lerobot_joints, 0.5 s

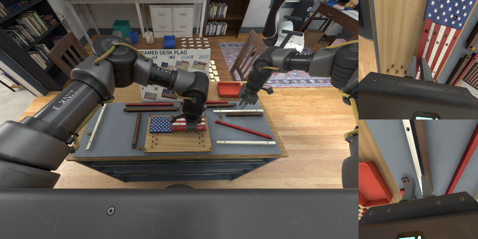R joints 96 33 -125 75 -60 13 43, 598 -357 69, 0 0 -100, -100 -1 0, 17. L joints 91 -10 -110 92 -72 -6 102, 449 -52 74, 12 0 -99, 99 1 12, 12. Torso joints 795. Base. Head 0 56. Camera 121 -1 639, 56 0 -83, 0 -100 0
{"right_j1.pos": 96.0, "right_j2.pos": 32.7, "right_j3.pos": -125.0, "right_j4.pos": 74.7, "right_j5.pos": -60.3, "right_j6.pos": 12.9, "right_j7.pos": 43.0, "right_grip.pos": 16, "left_j1.pos": 91.2, "left_j2.pos": -9.9, "left_j3.pos": -109.7, "left_j4.pos": 92.2, "left_j5.pos": -71.5, "left_j6.pos": -6.1, "left_j7.pos": 102.5, "left_grip.pos": 11, "t1.pos": 795.3, "forward.pos": 0.0, "left.pos": 0.0, "turn_left.pos": 0.0, "pan.pos": 0.0, "tilt.pos": 56.1}

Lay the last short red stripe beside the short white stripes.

{"right_j1.pos": 96.0, "right_j2.pos": 32.7, "right_j3.pos": -125.0, "right_j4.pos": 74.7, "right_j5.pos": -60.3, "right_j6.pos": 13.0, "right_j7.pos": 43.0, "right_grip.pos": 16, "left_j1.pos": 90.8, "left_j2.pos": -10.0, "left_j3.pos": -109.9, "left_j4.pos": 91.7, "left_j5.pos": -71.3, "left_j6.pos": -6.3, "left_j7.pos": 102.4, "left_grip.pos": 0, "t1.pos": 795.3, "forward.pos": 0.0, "left.pos": 0.0, "turn_left.pos": 0.0, "pan.pos": 0.0, "tilt.pos": 56.1}
